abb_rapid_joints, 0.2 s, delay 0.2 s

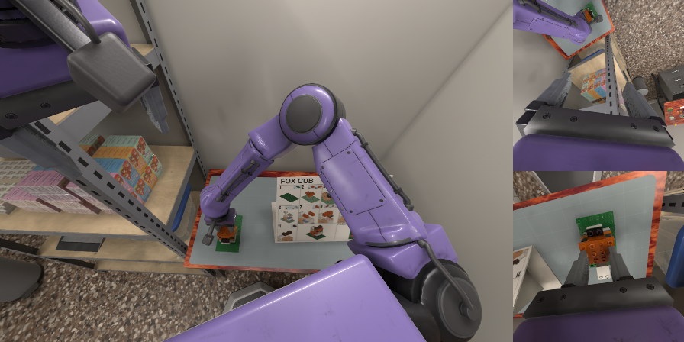R joints 120 -5 40 106 -50 -43 116, 387 5 120, 0 0 -100, 39 92 0, 38. L joints 160 27 79 98 87 135 -135, 328 79 620, 26 14 -96, -45 89 1, 94. Torso joints 827. Base. Camera 122 -26 757, 59 -21 -78, -34 -94 0
T_ROB_R: MoveAbsJ [120.1,-5.0,40.2,105.7,-49.6,-42.9,115.6], vmax, fine, tool0;
T_ROB_R: g_MoveTo 37.8;
T_ROB_L: MoveAbsJ [160.5,26.7,78.5,97.8,87.3,134.7,-135.2], vmax, fine, tool0;
T_ROB_L: g_MoveTo 94.0;
Set_torso [826.6];
Set_base [0.0,0.0,0.0];

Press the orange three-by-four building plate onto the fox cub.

T_ROB_R: MoveAbsJ [117.2,-6.8,38.4,103.2,-50.8,-41.0,115.1], vmax, fine, tool0;
T_ROB_L: MoveAbsJ [160.1,26.6,78.2,97.5,87.1,134.5,-135.5], vmax, fine, tool0;
Set_base [-0.1,0.0,0.0];
